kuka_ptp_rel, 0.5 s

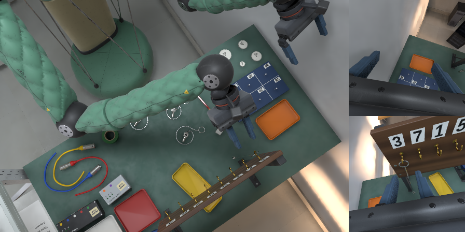R joints 48 8 -47 104 -4 -96 -130, 871 64 346, 82 -8 -57, -10 -100 1, 36. L joints 24 10 7 123 3 -99 -3, 782 388 332, 74 15 -66, 11 -99 -11, 110. Torso joints 840. Camera 818 -138 1142, -14 12 -98, 62 78 1

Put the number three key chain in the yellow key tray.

R: PTP_REL {A1 1.13, A2 -0.23, A3 0.18, A4 -4.93, A5 0.67, A6 4.07, A7 0.18}
